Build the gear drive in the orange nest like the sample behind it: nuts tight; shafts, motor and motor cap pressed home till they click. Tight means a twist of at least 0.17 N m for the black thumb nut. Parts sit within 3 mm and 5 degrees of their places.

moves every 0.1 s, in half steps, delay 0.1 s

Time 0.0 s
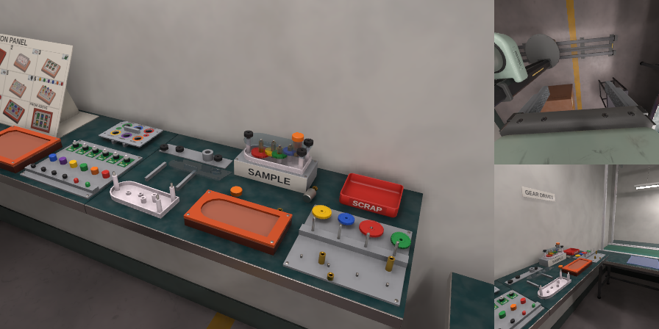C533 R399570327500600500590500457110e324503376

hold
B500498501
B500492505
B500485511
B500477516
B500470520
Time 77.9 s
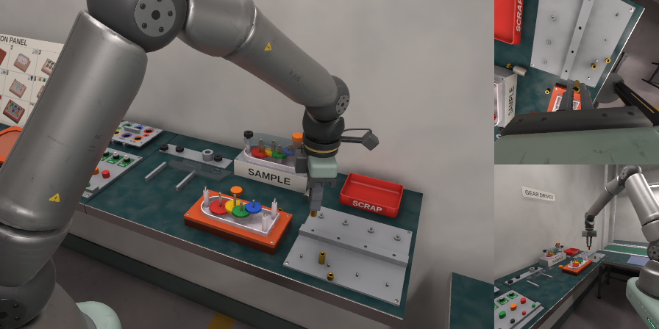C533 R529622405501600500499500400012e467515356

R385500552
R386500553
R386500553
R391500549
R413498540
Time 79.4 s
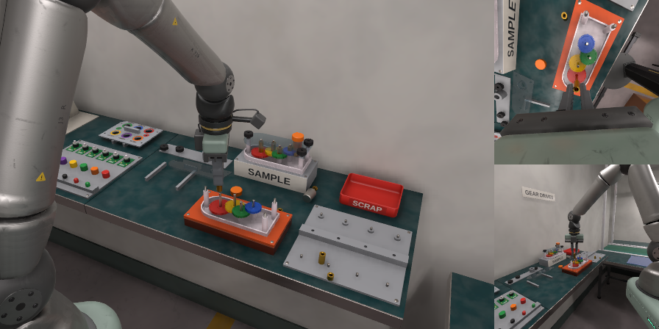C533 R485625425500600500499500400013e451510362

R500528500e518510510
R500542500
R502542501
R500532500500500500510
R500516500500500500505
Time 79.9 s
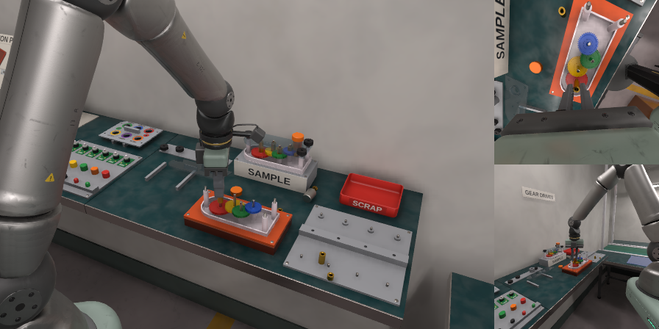C533 R485634425501600500499500400014e456513366

R500504500
hold
hold
hold
R500486500
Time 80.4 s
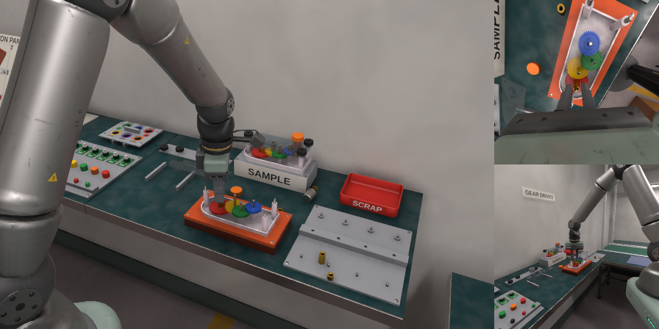C533 R485635425501600500499500400018e456514366

R500476500
R500476500
R502482501499500502500
R502490501
hold
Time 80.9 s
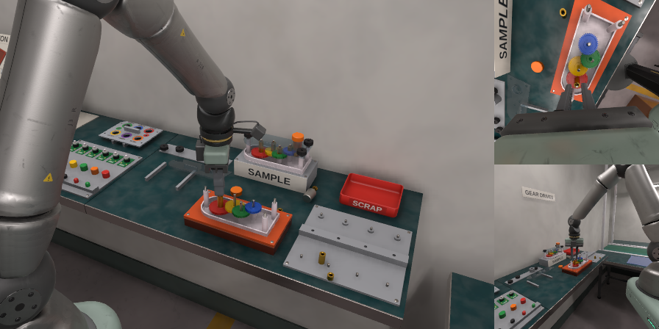C533 R486630425500600500499500400018e454512364

hold
R500500500500500500482
hold
hold
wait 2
R500504500
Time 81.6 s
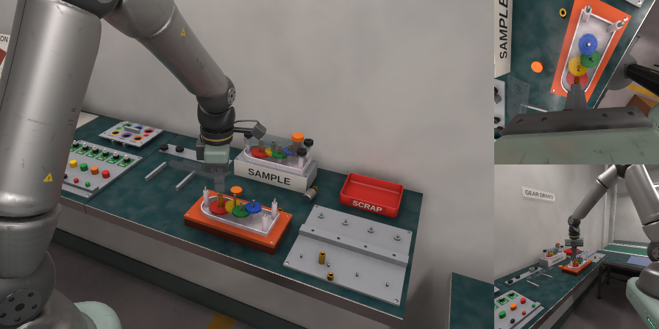C533 R486630425500600500499500400000e454512364

R500508500
R498512499
R499512497
R499512497
hold
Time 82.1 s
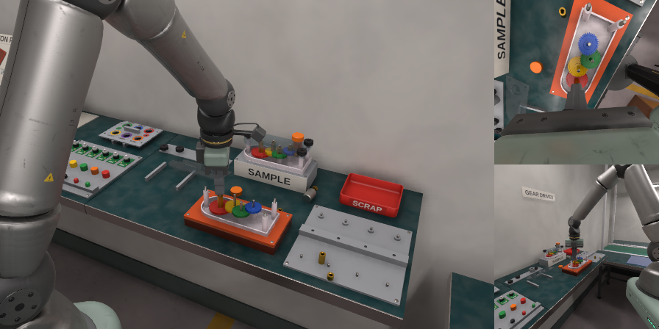C533 R486631425500600501499501400000e454512364

R498514499
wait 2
R501498498
R506482495499500502523
R535474478
R568478457
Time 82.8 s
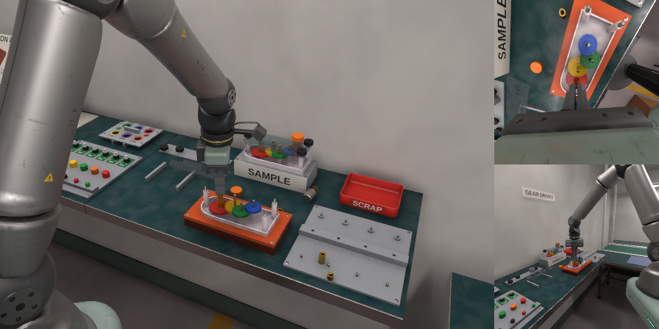C533 R487629424500600500499500400023e454512362

R590490443
R596496437
R599500437
R598502438e542512478
R596508437e546516478
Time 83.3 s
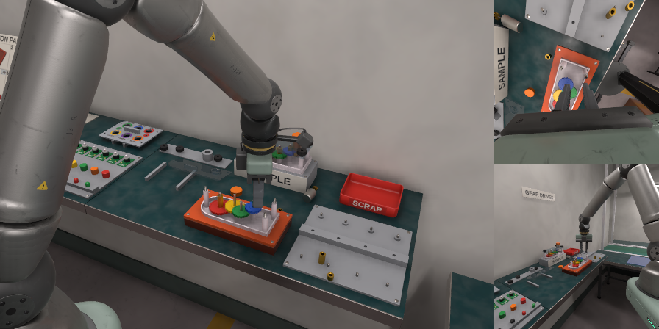C533 R512627408500600500499500400023e463513356

R596514437e550520483
R592528439e555526487
R584542444
R559552463
R531552483
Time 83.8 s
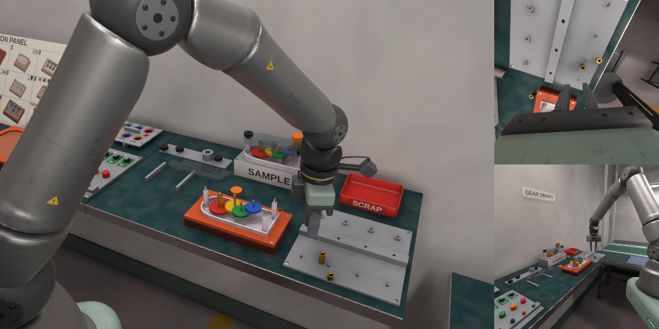C533 R537634391499600500499500400023e478521353

R512532493
R502510497
hold
hold
R500514500
